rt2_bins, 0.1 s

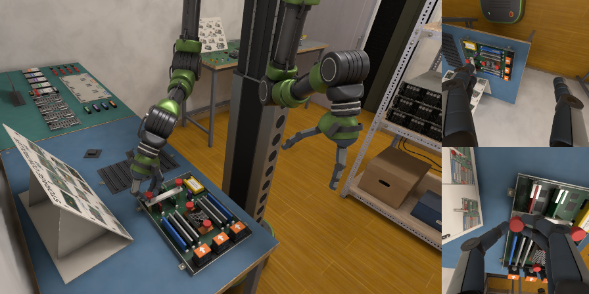R 510 73 92, 2 1 -100, -98 -17 -2, 16, tips 0 -17 145, 12 17 146, -12 16 146. L 258 435 304, 18 -26 -95, 4 97 -25, 126, tips 0 75 146, 12 -74 147, -12 -74 146. Base. Camera 814 629 702, -61 -55 -57, -70 71 7

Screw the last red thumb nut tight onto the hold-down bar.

0 128 128 128 128 128 128 254 128 125 130 128 130 129 128 130 129 128 128 128 128 128 128 0 128 128 128 128 128 128 128 128 128 128 128 128
